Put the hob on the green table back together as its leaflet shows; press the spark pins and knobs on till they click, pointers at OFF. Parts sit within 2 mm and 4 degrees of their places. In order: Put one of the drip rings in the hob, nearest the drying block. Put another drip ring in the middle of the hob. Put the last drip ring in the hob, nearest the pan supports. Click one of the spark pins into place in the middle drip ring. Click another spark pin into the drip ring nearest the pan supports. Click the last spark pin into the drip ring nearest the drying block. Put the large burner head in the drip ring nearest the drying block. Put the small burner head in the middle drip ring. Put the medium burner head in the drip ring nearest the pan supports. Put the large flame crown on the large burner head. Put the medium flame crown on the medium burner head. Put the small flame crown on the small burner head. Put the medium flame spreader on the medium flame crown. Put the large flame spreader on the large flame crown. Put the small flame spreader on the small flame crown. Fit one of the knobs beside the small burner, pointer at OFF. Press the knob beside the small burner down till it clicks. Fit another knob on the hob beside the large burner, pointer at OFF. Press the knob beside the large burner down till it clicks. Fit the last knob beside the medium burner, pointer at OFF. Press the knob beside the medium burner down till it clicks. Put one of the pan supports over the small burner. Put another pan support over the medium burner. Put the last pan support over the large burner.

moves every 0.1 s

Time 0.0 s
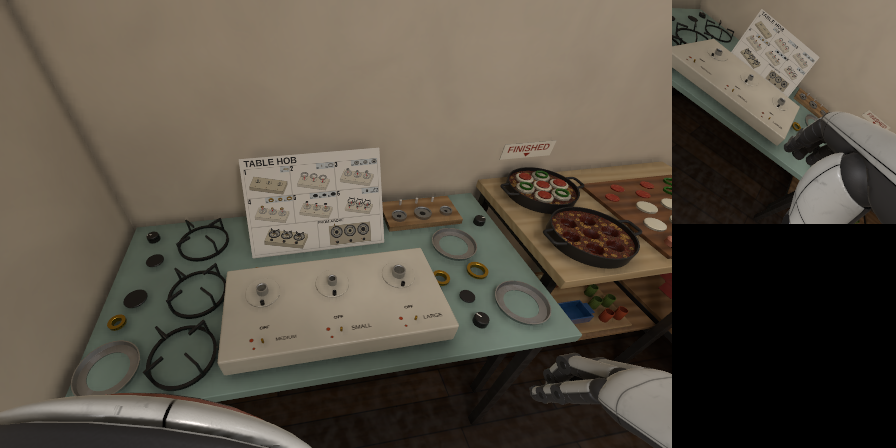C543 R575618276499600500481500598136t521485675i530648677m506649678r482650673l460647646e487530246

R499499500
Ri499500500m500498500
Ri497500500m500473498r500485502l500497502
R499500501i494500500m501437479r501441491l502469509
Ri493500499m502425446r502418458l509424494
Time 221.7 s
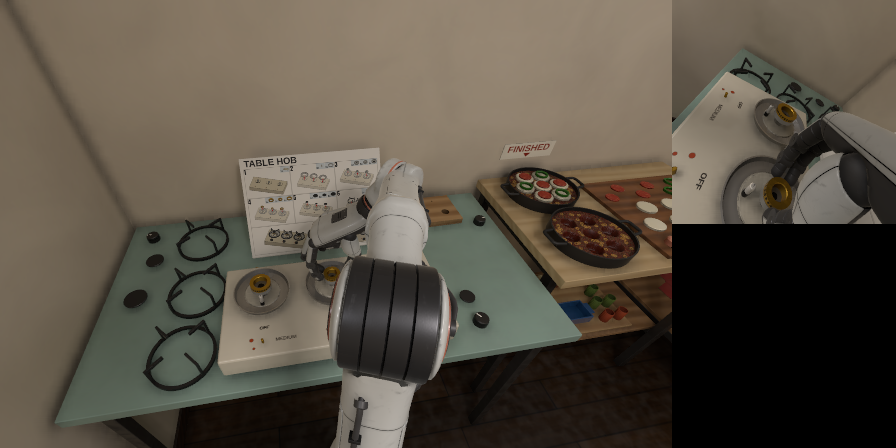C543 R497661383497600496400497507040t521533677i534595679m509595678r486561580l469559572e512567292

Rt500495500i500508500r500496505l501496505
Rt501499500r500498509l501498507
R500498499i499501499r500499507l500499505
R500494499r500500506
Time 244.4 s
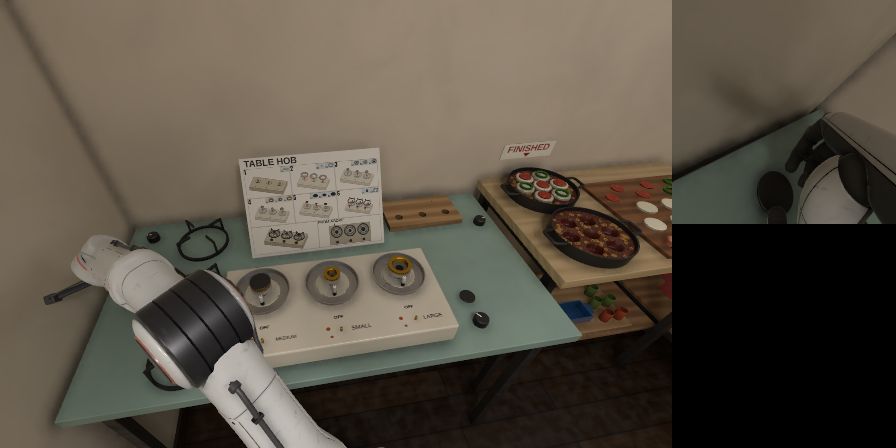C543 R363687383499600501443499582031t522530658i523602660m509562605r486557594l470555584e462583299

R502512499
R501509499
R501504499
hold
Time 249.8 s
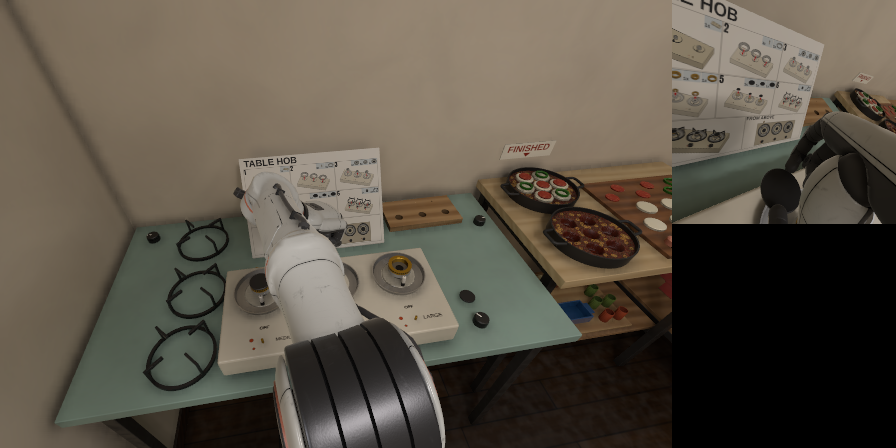C543 R488655397495600504567500574030t522532657i523602659m509564589r486561579l469559573e504563271

R556500493500516499500
R557499492501516499500
R556499491500515499500
R555500490500514499500
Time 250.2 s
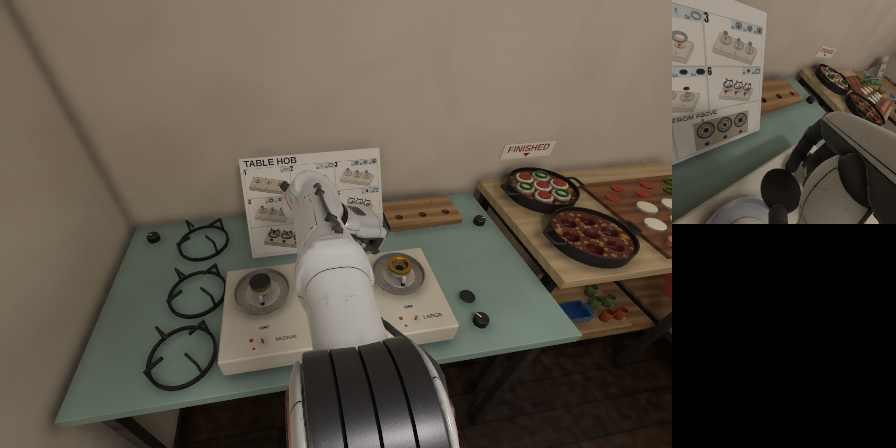C543 R512655394496600505582500557030t522532657i523602659m509564589r486561579l469559573e505563268

R554500490500513499500
R551499489500512499500
R544499489500510499500
R537500490500508498500
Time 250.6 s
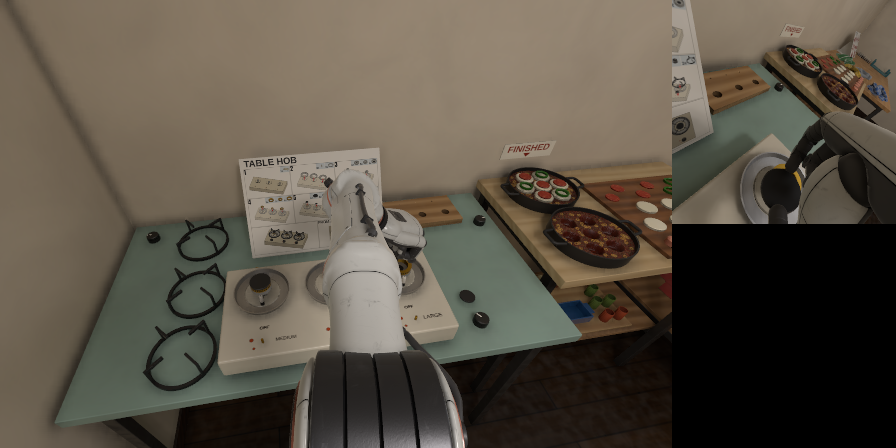C543 R534654389496600506591501542030t522532657i523602659m509564589r486561579l469559573e506563267

R527500492500506498500
R519500494500504499500
R510500497500502499500
R503500499
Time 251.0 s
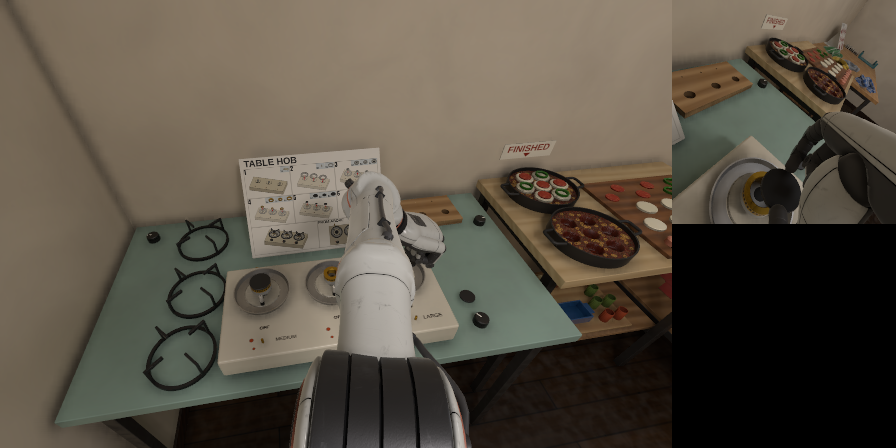C543 R543655387497600507593500536030t522532657i523602659m509564589r486561579l469559573e506563267

R500499499
hold
R500499500
R499502502502500499500
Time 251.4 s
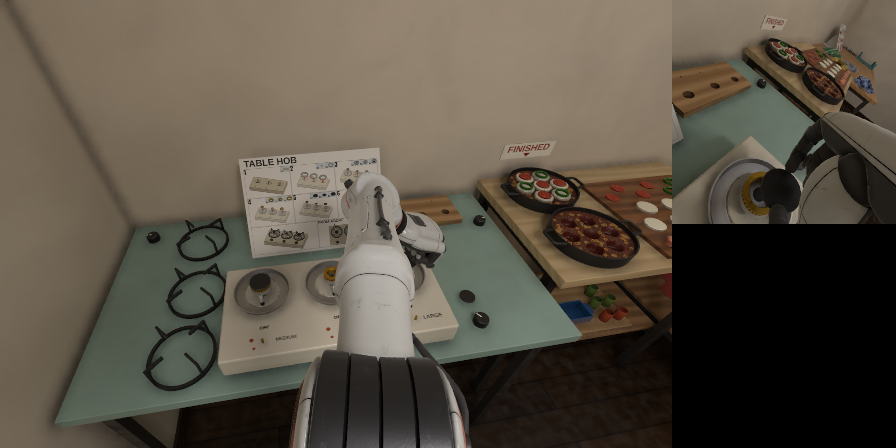C543 R543655387498600507593500536030t522532657i523602659m509564589r486561579l469559573e506563267

R498505503504500499500
R497507504506501499500
R497508505507501499500
R498509504506500499500
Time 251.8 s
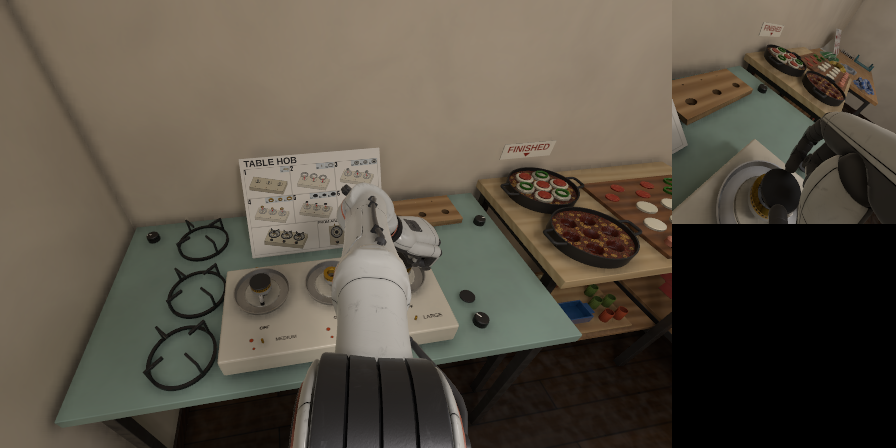C543 R542658389499599514594496535030t522532657i523602659m509564589r486561579l469559573e506562266

R499508501
R500507500
R500507500
hold
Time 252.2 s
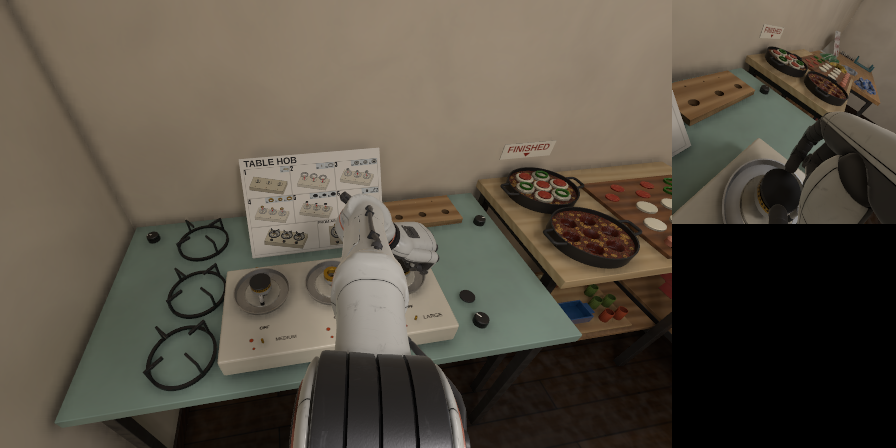C543 R541662390500599517593494535030t522532657i523602659m509564589r486561579l469559573e506563267

R500500499
hold
hold
Rt500505499i501494498
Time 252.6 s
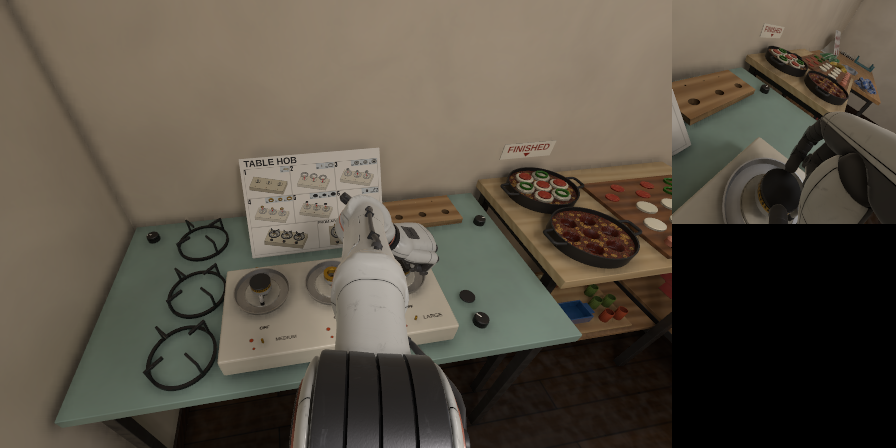C543 R541662390500599517593494535030t522532657i523602659m509564589r486561579l469559573e506563267

R500498500t500502499i500498499
Rt500499501i500501501
Rt498499503i499502503
Rt499498505i499502505
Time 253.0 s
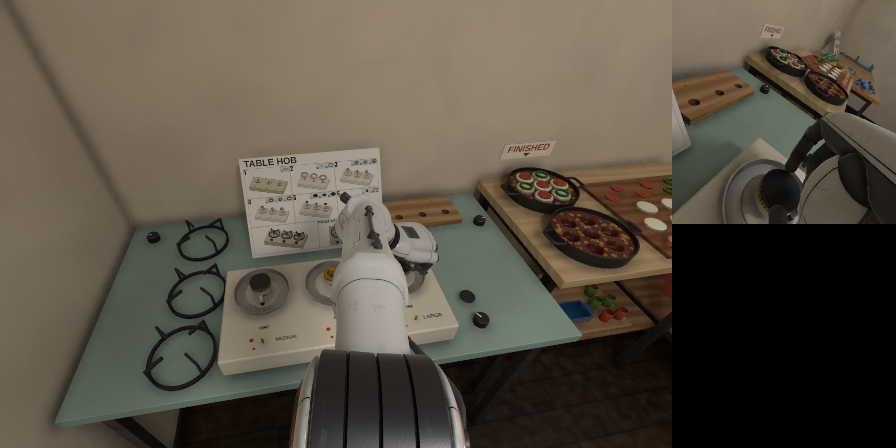C543 R541661390500599517593494535031t522531658i522603660m509564589r486561579l469559573e506563267

Rt499497506i499502506
Rt501495509i499504508m500499502r500499502l500499502
Rt501494508i500504506m500499508l500500504
Rt498499503m500499508r500497508l500499505
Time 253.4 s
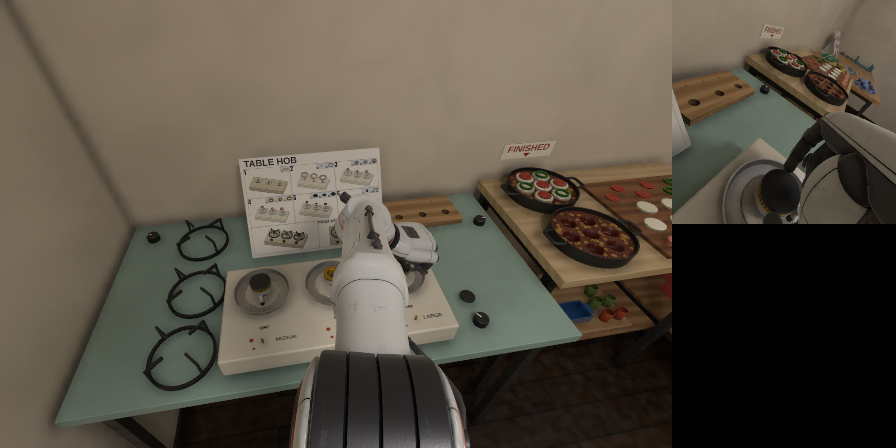C543 R541661390500599517593494535040t522525668i521608670m509563593r486560581l468558575e506563267

R500500500t498501500m500500509r500498505l501499505
Rt500500499m500499507r500496506l502497506
Rt501498500m500499506r500498505
R500500499t501498501l501499504
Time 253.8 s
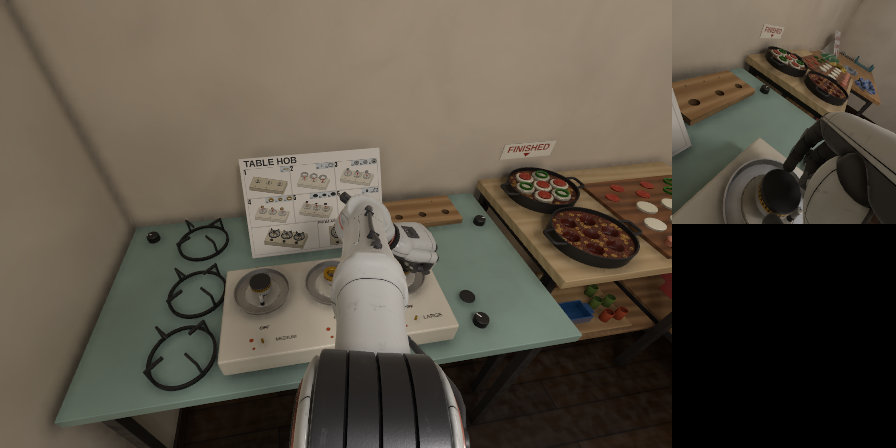C543 R541661390500599517593494535040t521525669i522609671m509562603r486556590l470556582e506563267

Rm500500502r500500503
R500495499r500501502l500500502
R500487500r500501502
R496481496499500500500
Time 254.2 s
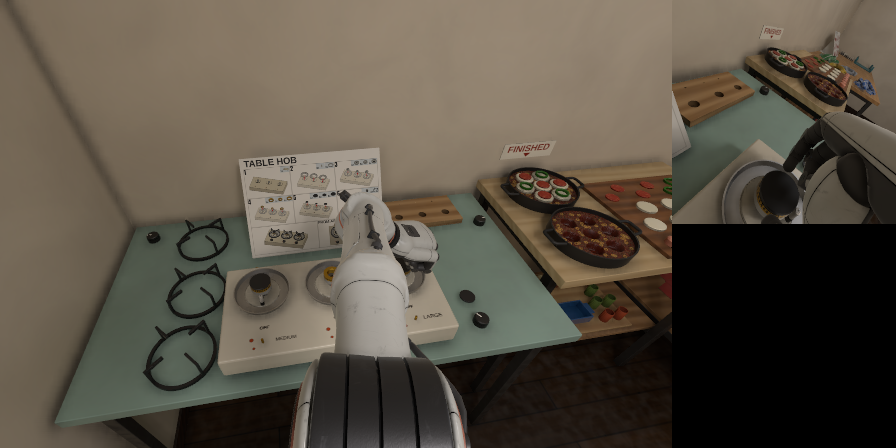C543 R541659390500599517593494535040t522524670i522609671m509562605r486557593l470555585e506562266

R487479489497500500500
R477481481494500500500
R469488474492500500500
R466495472492500500500
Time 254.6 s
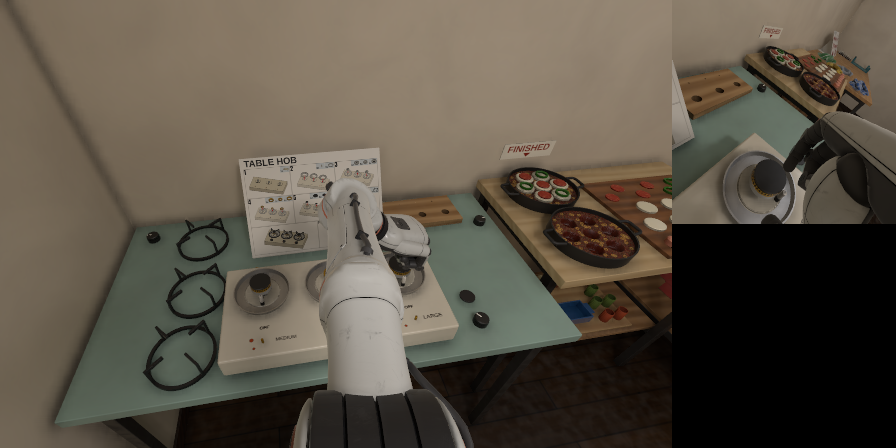C543 R532652382500599510593496535040t522524670i522609671m509562605r486557593l470555585e506563259

R469499474492500501500
R474500479493500501500
R481500485495500501500
R488501490
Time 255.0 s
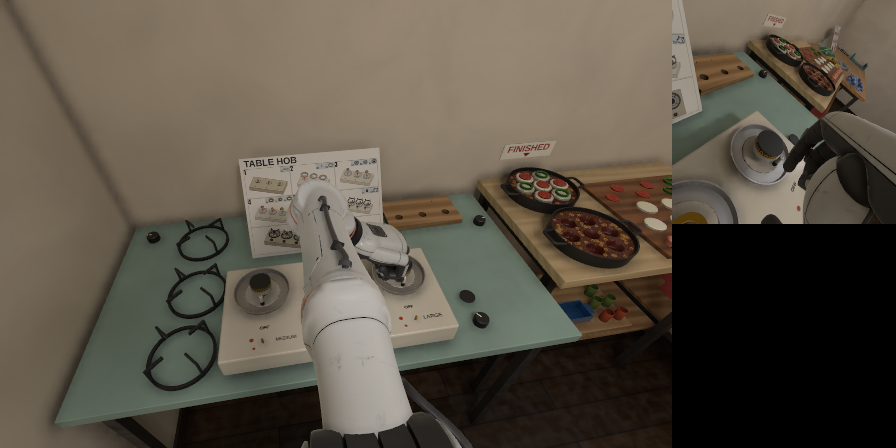C543 R521651373501600502594498535040t522524670i522609671m509562605r486557593l470555585e507563256

R496501495498500501500
hold
hold
R500500500
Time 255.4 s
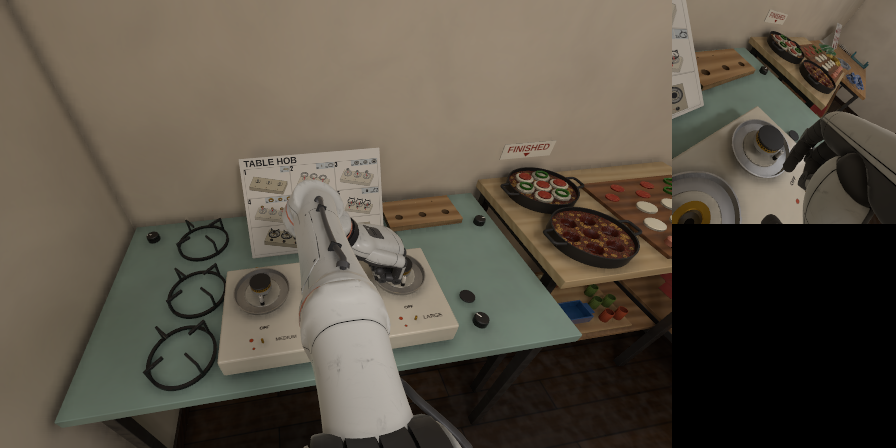C543 R520651371500600501594500535040t522524670i522609671m509562605r486557593l470555585e507563255

B500498500
B500491500
B499481500
B499470500
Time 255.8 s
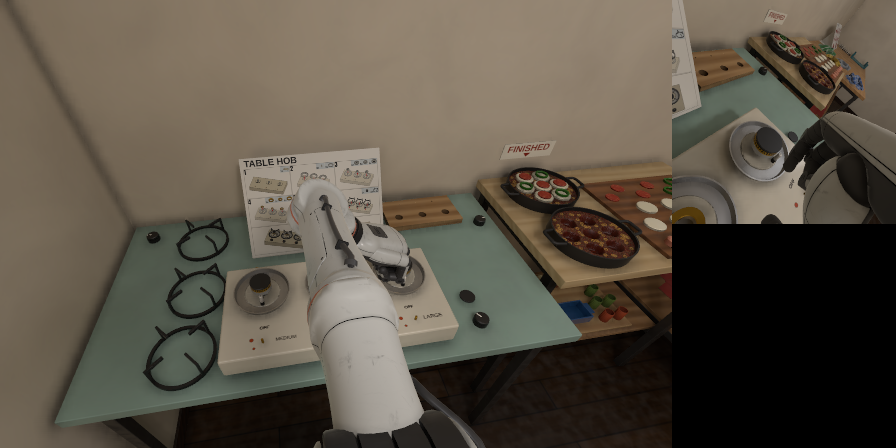C543 R523651372500600500594499535040t522524670i522609671m509562605r486557593l470555585e511563256

B499461500
B498453500
B498447501
B498440501
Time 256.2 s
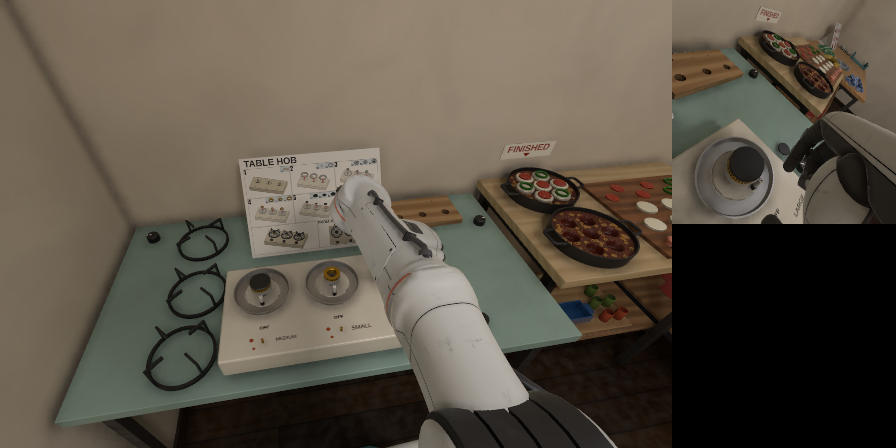C543 R543651375500600500594500535040t522524670i522609671m509562605r486557593l470555585e530563259

B498436500
B498434500
B498432500
B498432500
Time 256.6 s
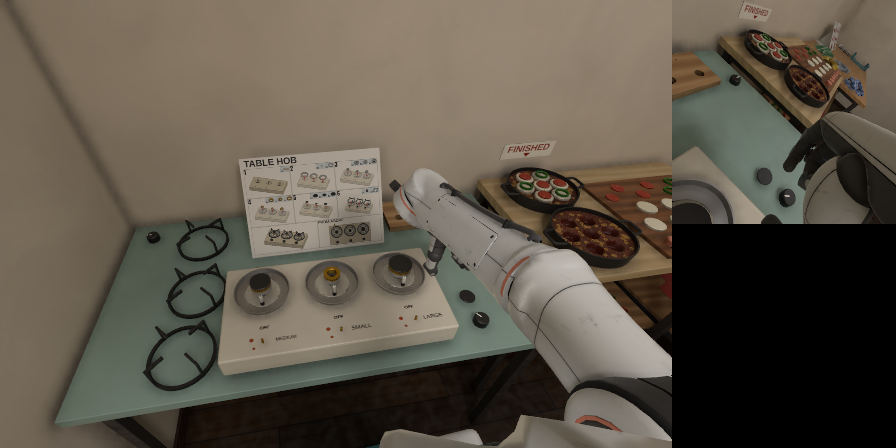C543 R571652380500600500593500536040t522524670i522609671m509562605r486557593l470555585e559563264

B497434500
B498439501
B498444501
B498450500
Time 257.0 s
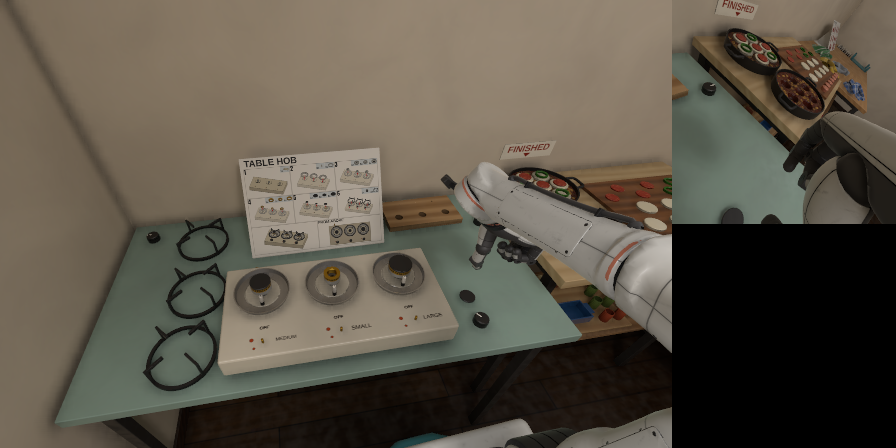C543 R598651385500600500593500536040t522524670i522609671m509562605r486557593l470555585e586563269

B498457500
B499465500
B499474500
B499485500
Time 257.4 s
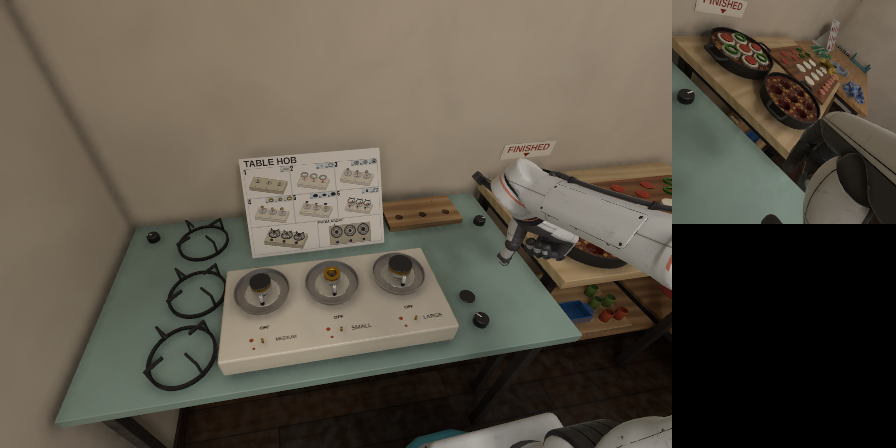C543 R614652387500600500593500536040t522524670i522609671m509562605r486557593l470555585e601563271

B500494500
hold
hold
hold
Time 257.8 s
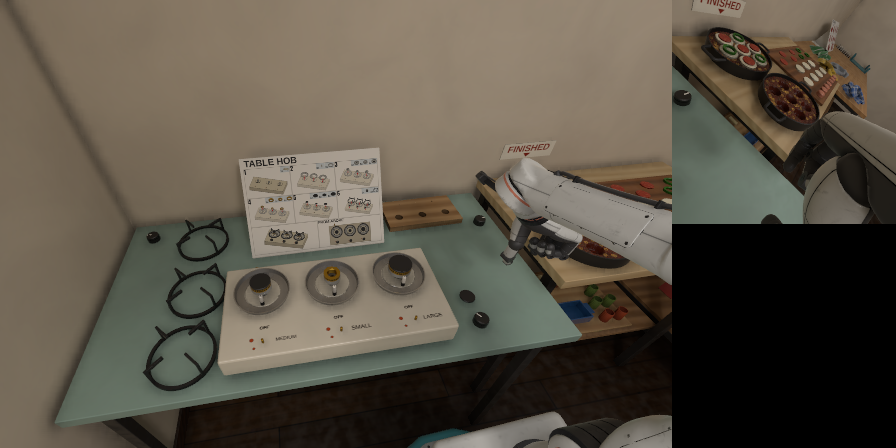C543 R615651387500600500593500536040t522524670i522609671m509562605r486557593l470555585e603563271

hold
R499493499t500503495i500497494
R495486499500499500500t500505491i500495491
R485487499500498500500t501505491i501496491
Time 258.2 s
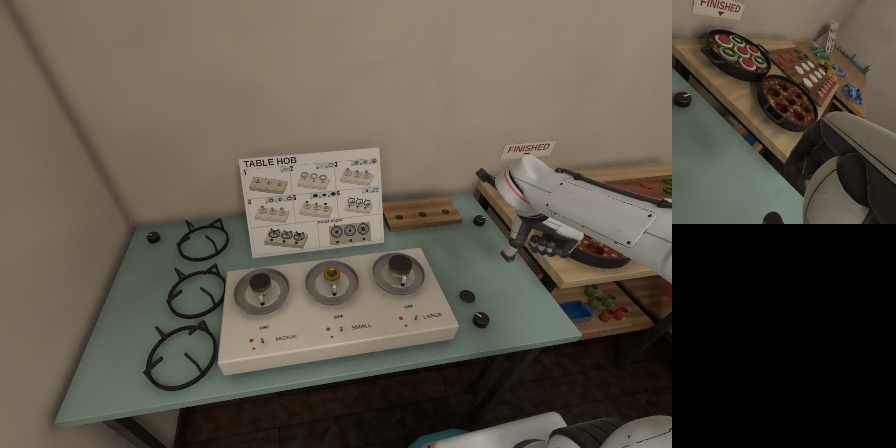C543 R614649387500600501593500536035t522527664i522605664m509562605r486557593l470555585e603563271

R473495498500497500500t500502498i500499500
R464507496500495500500t500503500i500497499m500500497r500501498l501500497
R460518496500494500500t500500501i500499499m499500500r499500500l501500500
R464531497500494500500t501502499i501497497m500500499r500500499l500500499
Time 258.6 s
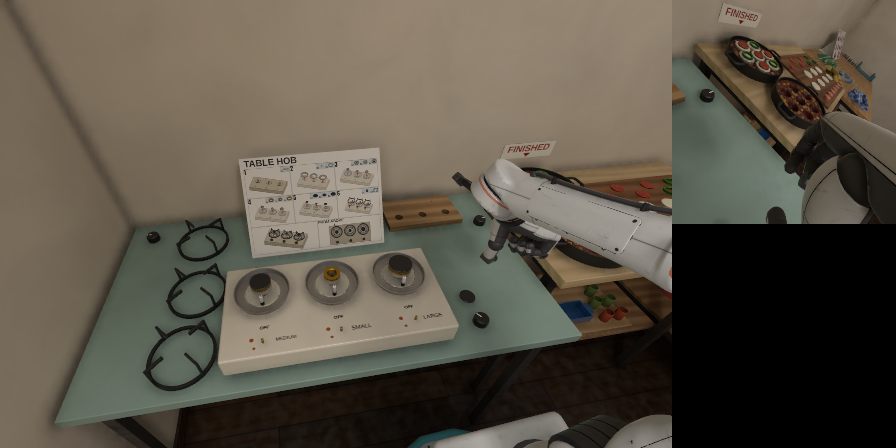C543 R600651386501600501591499542030t522531661i522602661m509562604r486557592l470555583e604563272

R471541497500494500500t500502499i500498499m500500495r500500496l500500496
R481547497500494501500t500503499i500498499m500500495l501501496
R490546499500494501500t501499497i500502499m500500503r500500503l500500502
R496541499500495501500t501498497r500500503l500500503
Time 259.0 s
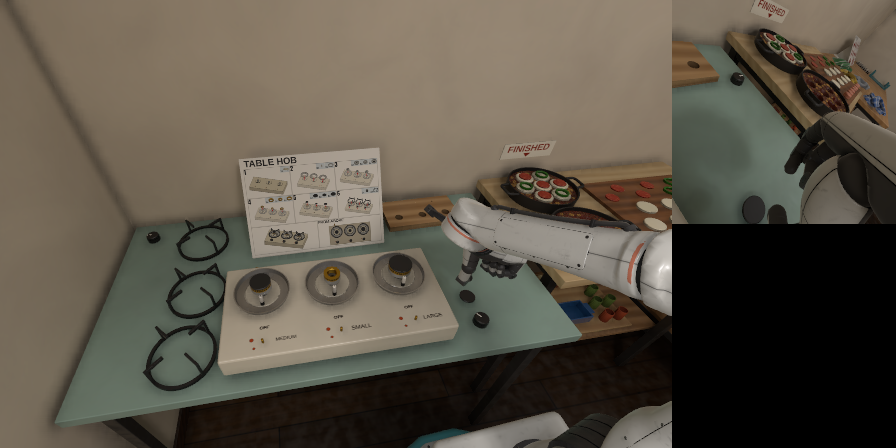C543 R591670385502600501587498550027t522533659i523600659m509562601r486557590l470556581e602562278

R498534499500496501500r500500503
R500525499500497501500i500501500r500500502l501500501
R501517500
R501509500l500500501
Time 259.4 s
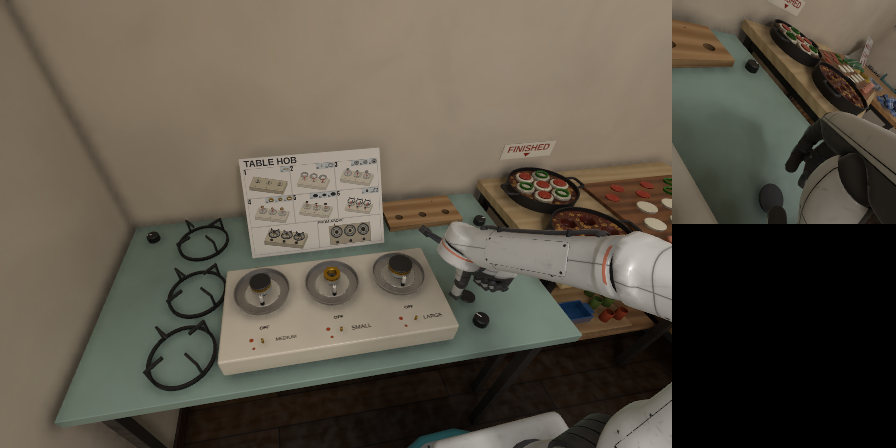C543 R590681385502600500584498554030t523531657i523603659m509562605r486557594l470556584e600563283

hold
hold
hold
R502506498
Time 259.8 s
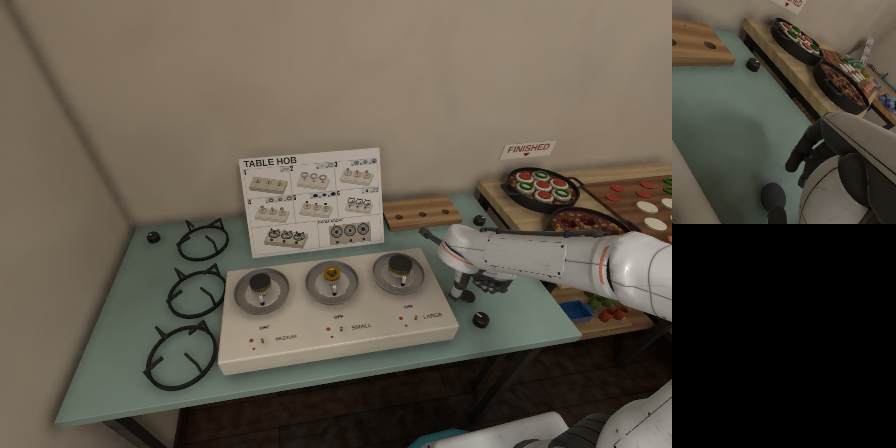C543 R590682385501600501584498554030t523531657i523603659m509562605r486557594l470556585e600563283

R503512497500499501500
R503516497
R502515498
R501513499
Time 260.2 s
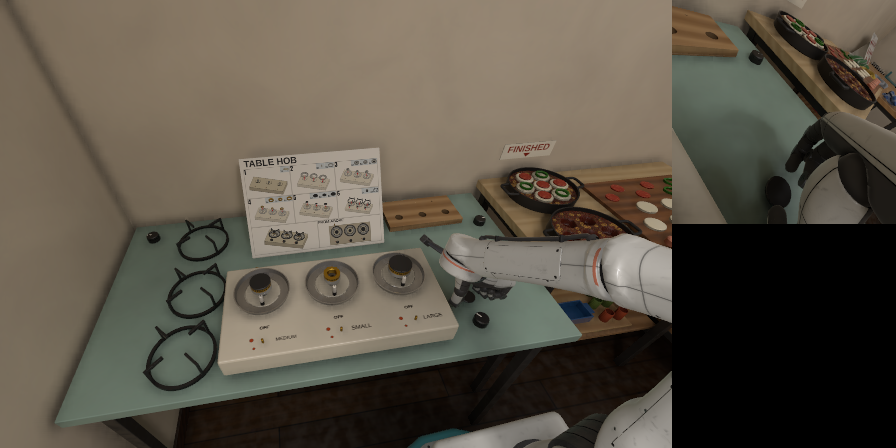C543 R591689384501600500584499554030t523531657i523603659m509562605r486557594l470556585e599563286

R500509500
R500505500
hold
hold
Rt501503497i501497497
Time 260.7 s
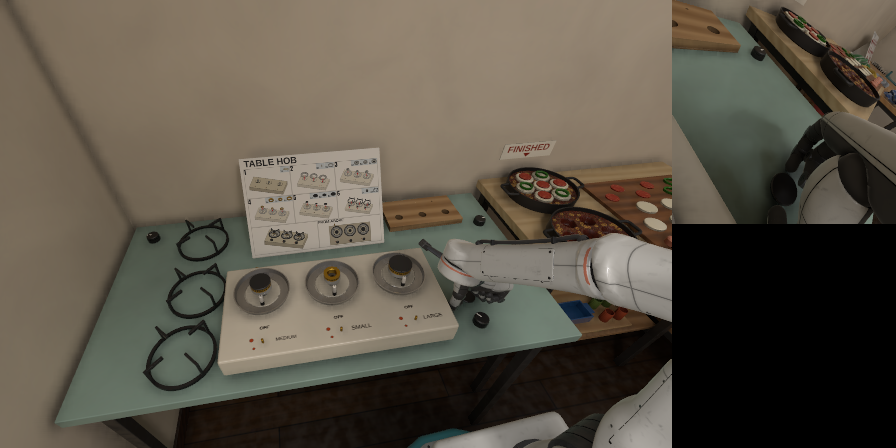C543 R591691384501600501584499554030t523531657i523603659m509562605r486557594l470556585e598563287

Rt501505497i501495497
hold
Ri500495500
Rt500501500i500495500
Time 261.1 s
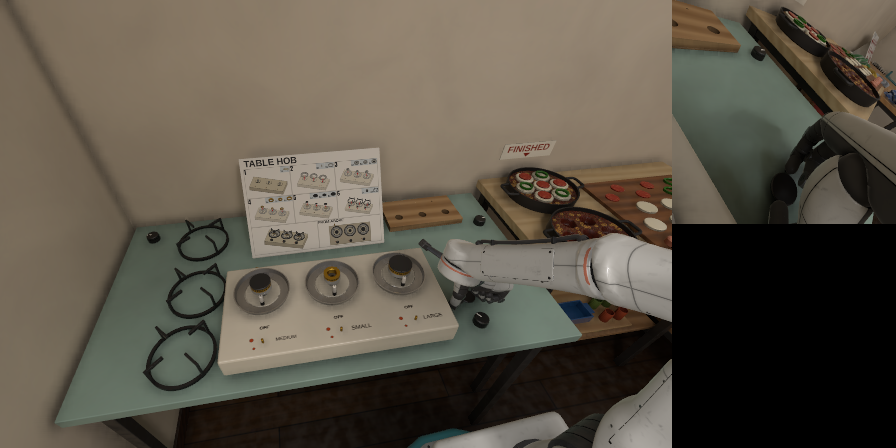C543 R591691384501600501584499554023t524535654i524597656m509562605r486557594l470556585e598563287

Rt500504500i500495500
Rt501505500i501495500
Rt500502499i500498499r500500499
Rt500503499i500497498m500500498r500500497l501500498
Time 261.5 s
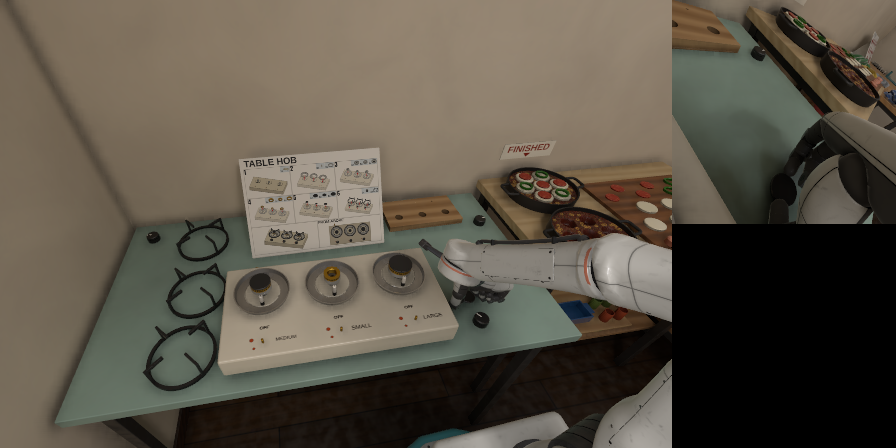C543 R591691384501600501584499554020t524537654i524594656m509562605r486557594l470556584e598563287

R501500499t500504499i500496498m500500496r500500496l501501496
Ri501496499m500500496r500500496
Rm500500496r500501497l500501497
hold
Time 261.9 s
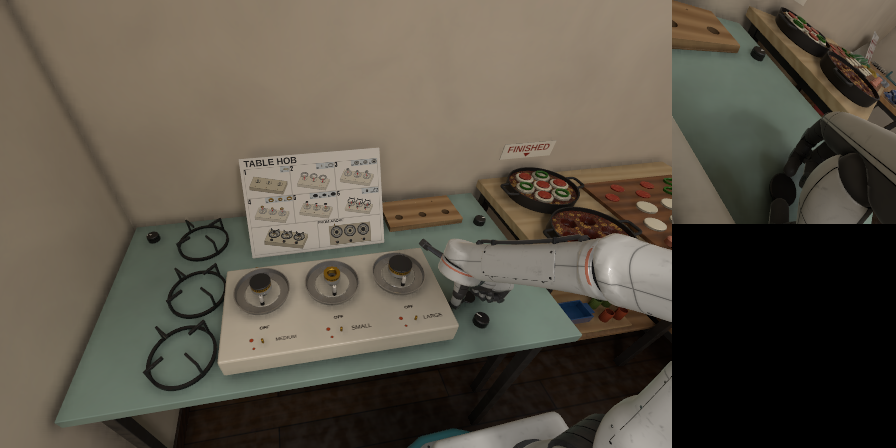C543 R591691384501600501584499554019t524538654i525593656m509562600r486558589l470557580e598563287

Rr499501498
hold
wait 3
R501494500
R500486500
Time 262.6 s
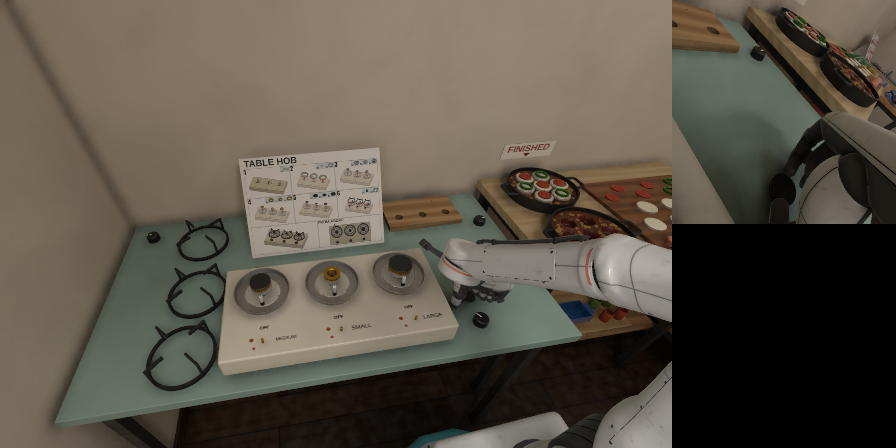C543 R591690384501600501584499554018t524538655i525593656m509562599r486558588l470557579e599563286

R499476500501501500500
R498467500501502500500t501505499i501495499m500500498r500501499l501500499
R494458499500503500500
R488454499500503500500t501507498i501494498m500500497r500501498l500500498
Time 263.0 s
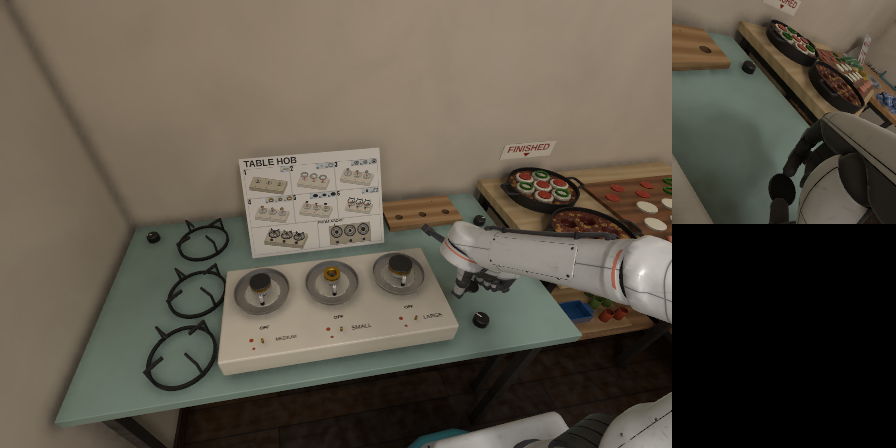C543 R590677384501600502585499552018t524538655i525593657m509562597r486558587l470557579e602562279

R478453498500504500500t501508497i501493497r500501497l500500498
R468457498500504501500
R459465497500504501500t501509497i501491497m500501498r500501498l501501498
R453473497499504501500
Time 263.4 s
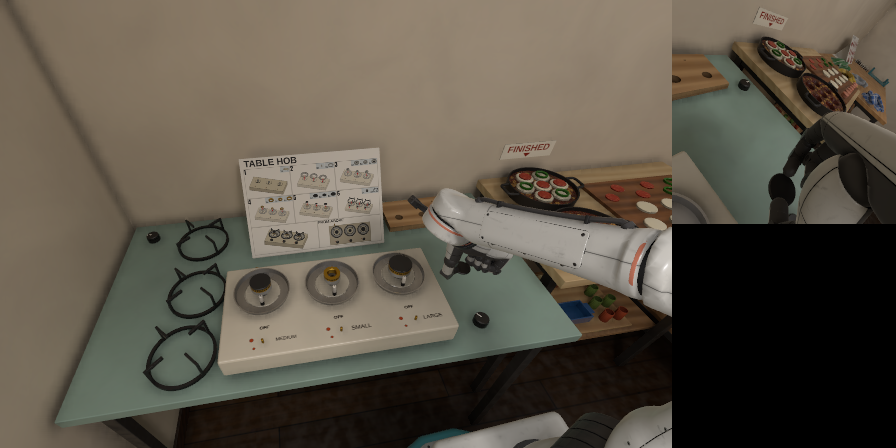C543 R577658383500600503588498547018t525538655i525593657m509563595r486559584l469558576e602562278

R447480497499505501500t500510496i501490496m500501497r500501498l500501498
R445486497500505501500
R445491497500505501500t501511496i502489495m500500497r500501497l500501498
R444493496500504502500
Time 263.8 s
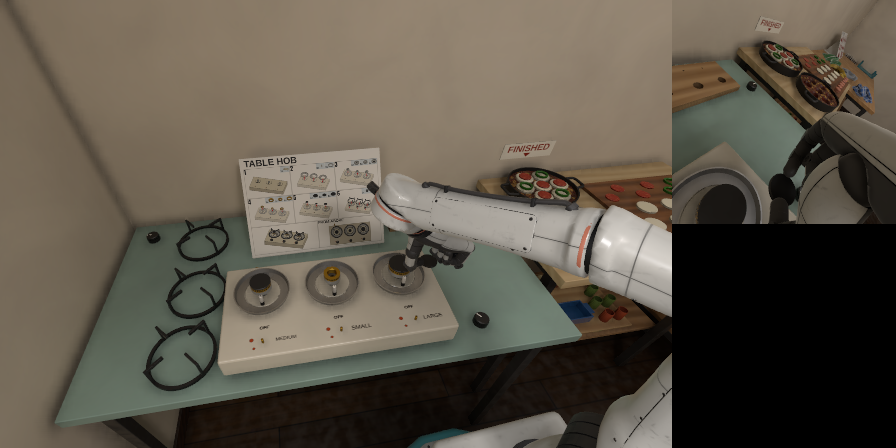C543 R553651382501600504592498540018t524538655i524592657m509564592r486560582l469559574e594563288

R445496496500504502500
R445498497500504502500
R444500497500504502500t500512496m500501499r499501499l500500499
R445501496501504502500
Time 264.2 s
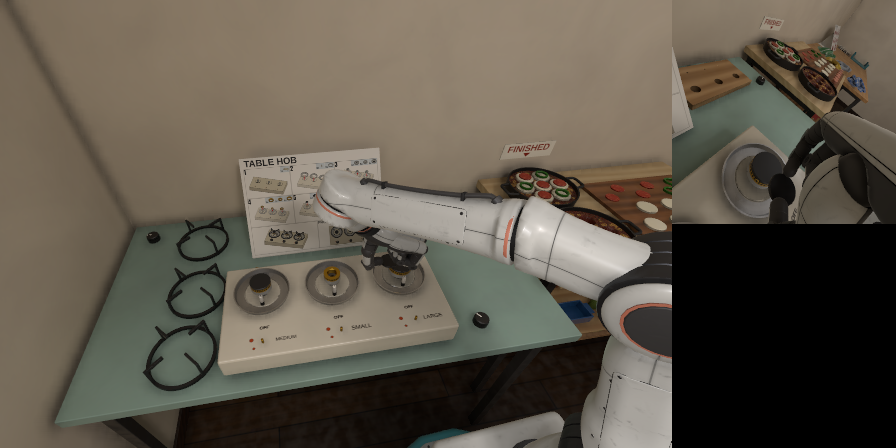C543 R529650380500600504594499534018t525538655i524592657m509564590r486561580l469559573e579567298

R445502496501504502500
R448504497500504501500
R455506497500503501500
R464508498500502502500
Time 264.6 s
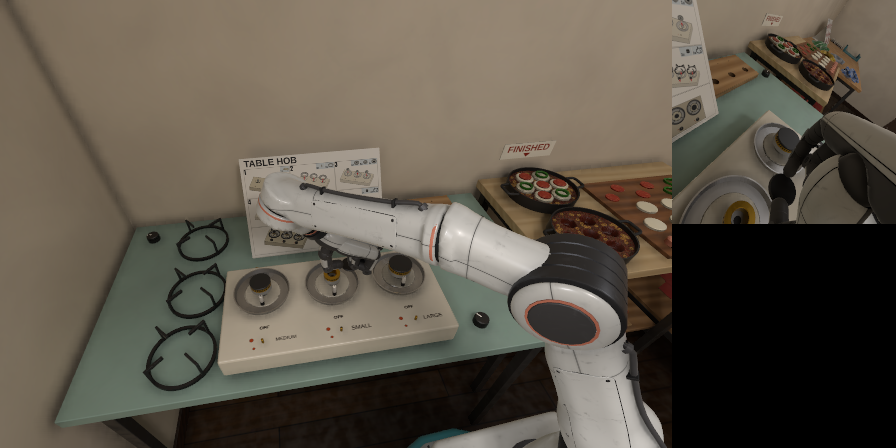C543 R507652379500600505596498528019t524538655i524592657m509564589r485561580l468559572e563576305

R476509498
R486510499
R494506499501500501500
hold
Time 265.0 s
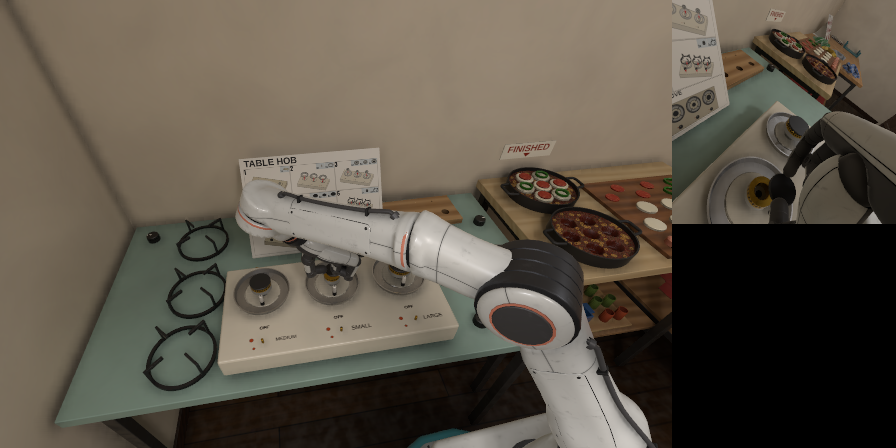C543 R499656378500600506596499527019t524538655i524592657m509564589r485561580l468559572e557580307

R501499500500500501500
R501499500
R501500501
R499503505499500500500
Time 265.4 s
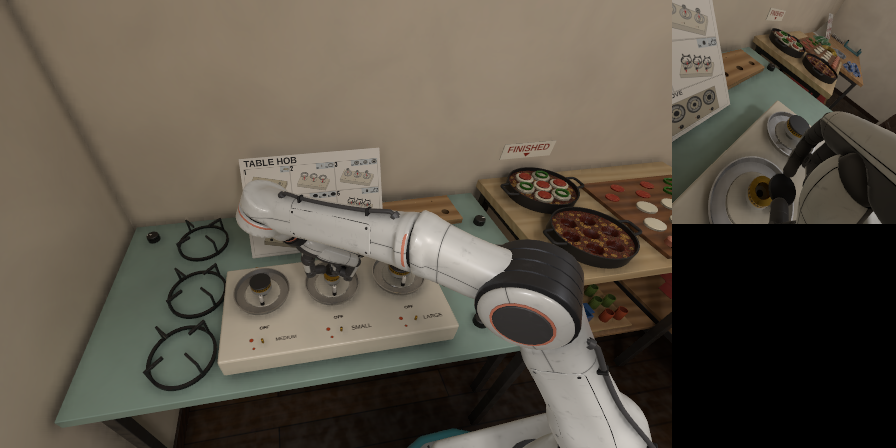C543 R499656378499600506596500527019t524538655i524592657m509564589r485561580l468559572e557580307

R497508510498500500500
R497510510
R499510506
R501508502
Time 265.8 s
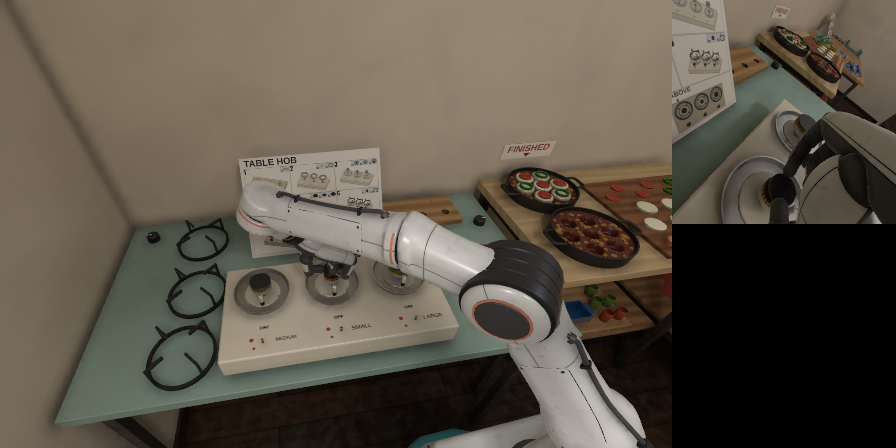C543 R497660382499600504596500526019t524538655i524592657m509564589r485561580l468559572e554583311

R501508500
hold
hold
hold
